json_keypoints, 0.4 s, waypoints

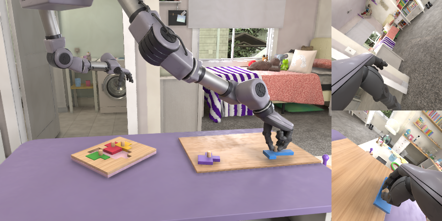R 380 -673 55, 0 0 -100, 76 -65 0, 7, tips 15 36 124, 21 57 125, 5 58 124, -12 41 58, -27 39 53. L 549 341 126, 23 27 -94, -96 -12 -26, 96, tips 15 12 123, 26 -105 124, 5 -106 125, -16 -106 122, -40 -102 103. Base. Camera -473 -967 413, 70 66 -27, 68 -73 -1
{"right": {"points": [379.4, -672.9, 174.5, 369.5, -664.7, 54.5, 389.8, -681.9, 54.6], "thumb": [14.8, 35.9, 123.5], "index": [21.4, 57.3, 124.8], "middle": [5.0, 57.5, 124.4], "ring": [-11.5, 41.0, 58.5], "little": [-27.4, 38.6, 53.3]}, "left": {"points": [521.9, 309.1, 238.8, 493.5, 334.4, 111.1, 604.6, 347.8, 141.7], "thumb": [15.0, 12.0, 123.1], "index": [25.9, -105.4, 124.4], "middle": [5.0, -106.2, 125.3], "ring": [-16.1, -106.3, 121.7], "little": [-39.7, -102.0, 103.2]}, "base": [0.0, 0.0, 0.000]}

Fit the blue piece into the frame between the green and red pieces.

{"right": {"points": [328.5, -622.6, 203.2, 321.4, -616.6, 83.1, 335.7, -630.6, 83.2], "thumb": [16.8, 47.7, 119.8], "index": [21.4, 51.5, 122.6], "middle": [5.0, 53.6, 122.5], "ring": [-11.6, 42.5, 55.9], "little": [-27.5, 40.1, 51.1]}, "left": {"points": [521.4, 308.9, 238.7, 493.0, 334.3, 110.9, 604.1, 347.6, 141.5]}, "base": [0.1, 0.1, 0.000]}
